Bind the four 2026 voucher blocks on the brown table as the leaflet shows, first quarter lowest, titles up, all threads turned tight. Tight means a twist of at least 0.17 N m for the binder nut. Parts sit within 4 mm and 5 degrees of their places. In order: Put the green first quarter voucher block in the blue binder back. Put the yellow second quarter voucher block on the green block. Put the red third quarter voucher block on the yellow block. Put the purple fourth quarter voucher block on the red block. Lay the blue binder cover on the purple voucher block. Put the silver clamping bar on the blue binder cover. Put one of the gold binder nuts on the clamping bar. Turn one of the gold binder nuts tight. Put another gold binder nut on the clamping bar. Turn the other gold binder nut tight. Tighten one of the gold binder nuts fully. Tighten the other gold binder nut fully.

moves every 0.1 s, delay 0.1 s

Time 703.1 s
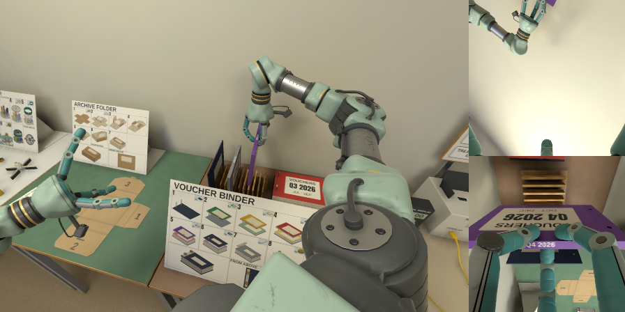C541 R518610404500600500433500426018t500482647i517510646m489507644e568561355 L424589340571500570465587535142t500608628i595445629m404445628e382581228 E451540

hold
L500499498
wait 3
R499488497
R497478496501499501500
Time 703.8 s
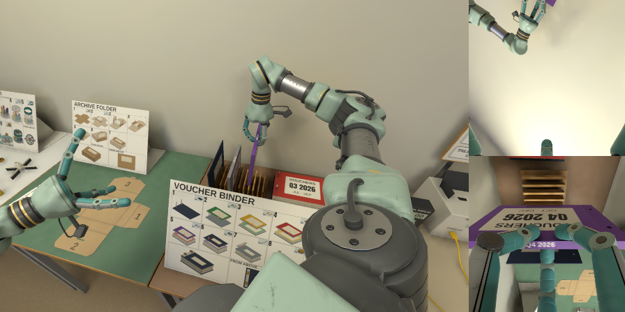C541 R518610404500600500433500426018t500482647i517510646m489507644e568561355 L424589340571500570465587535142t500608628i595445629m404445628e382582228 E451540

R495463495501498501500 L500498497
R491454493500497500500
R478445487500493500500e479479510 Le501499503
R462441480500488500500e471470512 Le501498503
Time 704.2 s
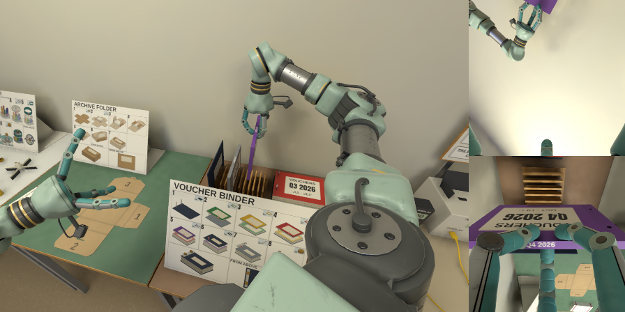C541 R516599403500600500434500425018t500482647i517510646m489507644e567558355 L424589340571500570465587535142t500608628i595445629m404445628e382582228 E451540

R448443474500483500500e465464512
R439448469500480500500e460459511
R434454466500478500500e456458509
R432460464501477500500e450461508
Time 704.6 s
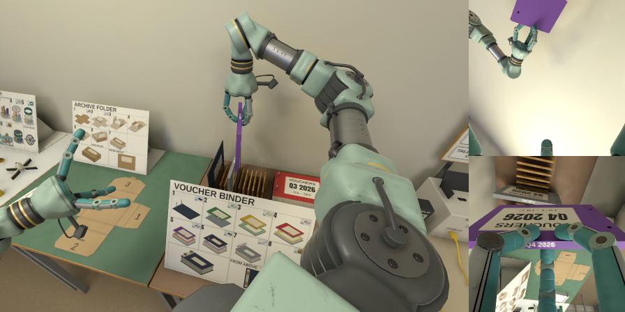C541 R500583395500600500449500414018t500482647i517510646m489507644e558548359 L424589340571500570465587536142t500608628i595445629m404445628e382581228 E451540

R431464463501477500500
R430468462500477500500
R429474461500476500500
R428478459500476500500
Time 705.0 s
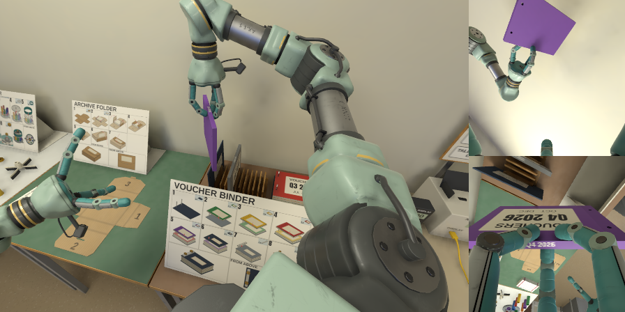C541 R477571384500600500474500404018t500482647i517510646m489507644e543536361 L424589340571500570465587535142t500608628i595445629m404445628e382581228 E451540

R427483458500475501500
R427487456500475501500
R431495454500476501500
R436502453500477501500
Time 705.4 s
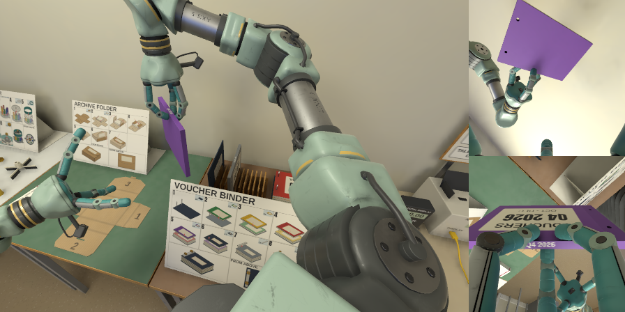C541 R454567371500600500501500400018t500482647i517510646m489507644e523530360 L425589340571500570465587535142t500608628i595445629m404445628e382581228 E451540

R449509457500481500500
R461512464500485501500
R478509477500491501500
R490504487500495501500
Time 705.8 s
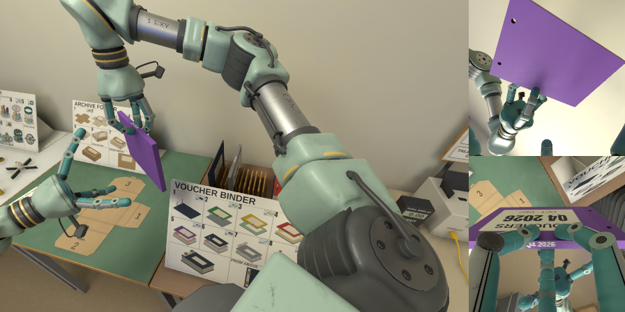C540 R437570358500600500523500403018t500482647i517510646m489507644e506530357 L425589340571500570465587535142t500608628i595445629m404445628e383581228 E451540

hold
hold
hold
hold
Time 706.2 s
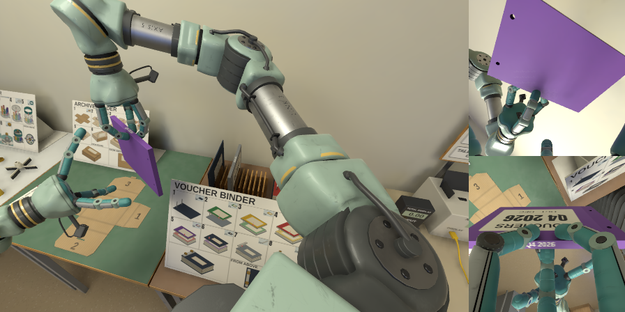C541 R436571356500600500525500403018t500482647i517510646m489507644e504531356 L425589340571500570465587535142t500608628i595445629m404445628e382581228 E451540

hold
L510498507499500500500
L520497516497499501500
L529496524496499501500
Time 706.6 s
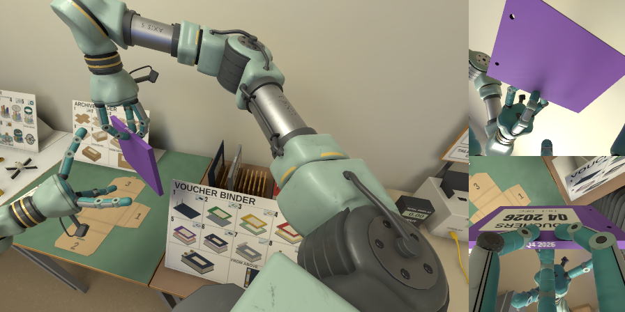C540 R436571356500600500525500403018t500482647i517510646m489507644e504531356 L426589342571501570465587535142t500608628i595445629m404445628e383581229 E451540

L531496527496498502500
L529498525
L525498522
L517498513
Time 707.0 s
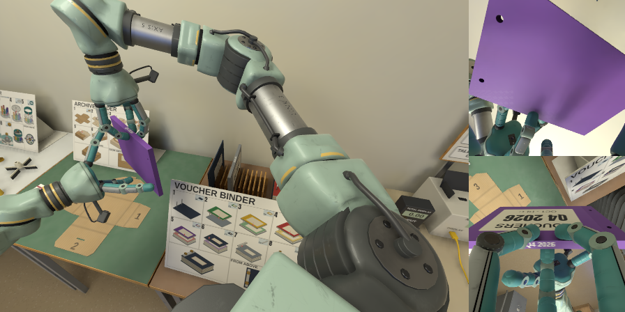C541 R436571356500600500525500403018t500482647i517510646m489507644e504531356 L435588350570505571463588531142t500608628i595445629m404445628e386578237 E451540

L509498506500500500500
hold
hold
hold
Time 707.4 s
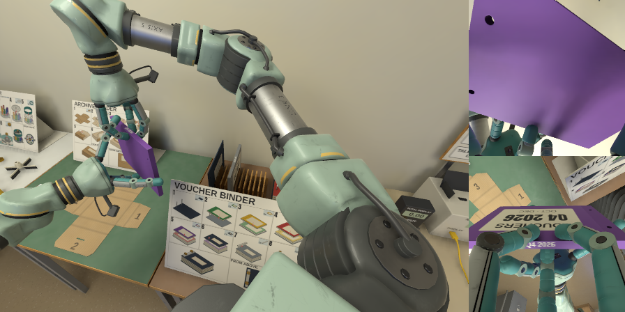C541 R435571356500600500525500403018t500482647i517510646m489507644e504531356 L438588353570505571463588531142t500608628i595445629m404445628e389578241 E451540

hold
Lt500491508i492505506m509505506
Lt500487511i488507509m512507509
Li489507508m511507508
Lt500488509i490506507m510506508
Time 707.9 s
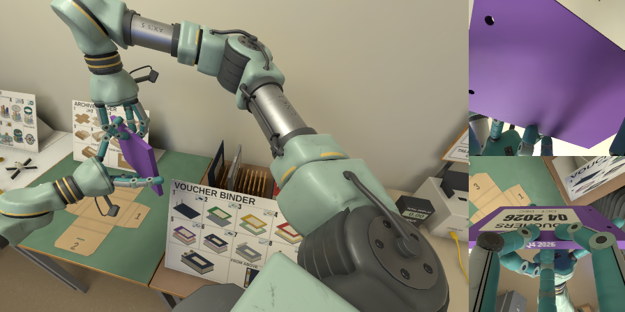C541 R436571356500600500525500403018t500482647i517510646m489507644e504531356 L438588354570505571463588531142t500601634i589448633m411448633e389578241 E451540

Lt500489507i490506507m510506508
Lt500502499i490506508m502501502
R500498498 Lt500500499i499501502m503502502
L501498498t500493503i494503503m511507506
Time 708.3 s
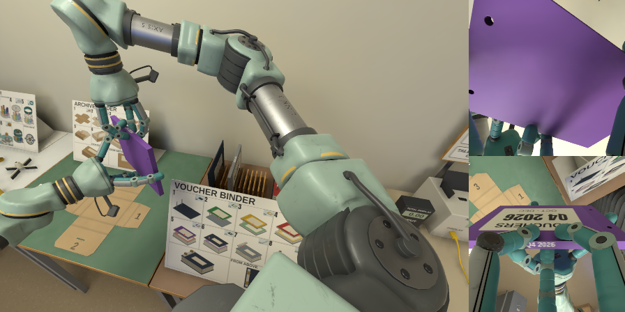C541 R436571356500600500525500403018t500482647i517510646m489507644e504531356 L438588353570505571463588531142t500593640i580454640m416451638e389578241 E451540

Lt500484507i486506505m520512510
Lt500480508i479511507m526516511
Lm525517510
hold
Lm524517510
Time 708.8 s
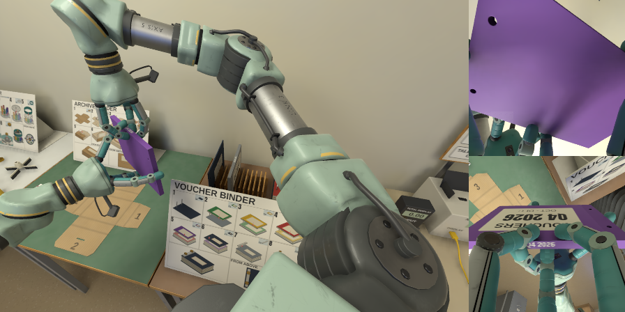C541 R435571356500600500525500403018t500481647i517509646m489507644e504531356 L438588353570504571463588531142t500591641i577456642m419452639e389578241 E451540

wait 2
R500499497t500499500i499500500m507495496
Rt500501500i499500500m501500500 Li483509506m523518510
Rt500499500i501501500m499501500
Rt500498500i502503500m498502500
Rt500497500i503503500m497502500
R501498498t500492499i507506500m492505500
Rt500483499i515510500m484509502 Lt499481507i485507506m523519510
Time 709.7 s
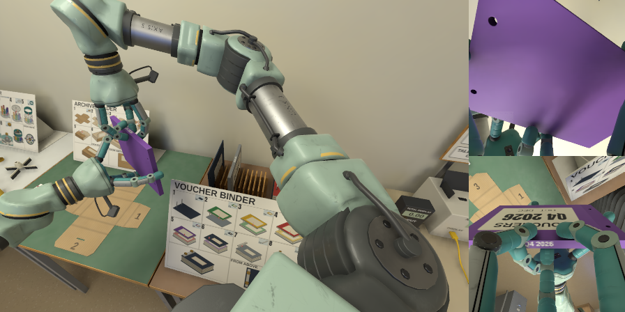C541 R435571356500600500525500403025t500477647i520510647m486509645e504531356 L438589353570504571463588531142t500592640i576457642m419453639e389578241 E451540

Rt500473498i522514500m478513502
Rt500472499i523514500m475514502
Rt500475499i523513499m474515500
Rt500477501i523513500m474515500
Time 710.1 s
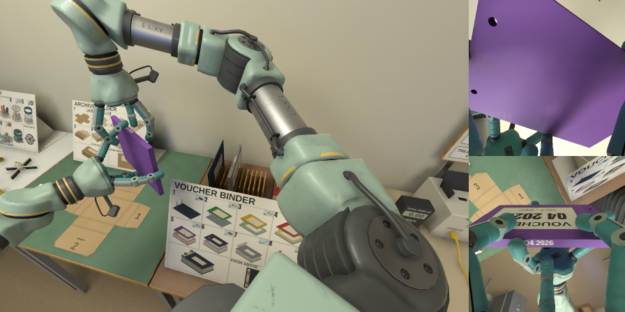C541 R436571356500600500525500403080t500448646i543525647m462522647e504531356 L438589353570505571463588531142t500592640i576456642m419453639e389578241 E451540

Rt500477500i523513499m474515499
Rt500479499i524514496m475514497 Lt499480508i486508506m522520510
Rt500475491i523514490m474514490
Rt500475486i524514485m476514485 Lt499480508
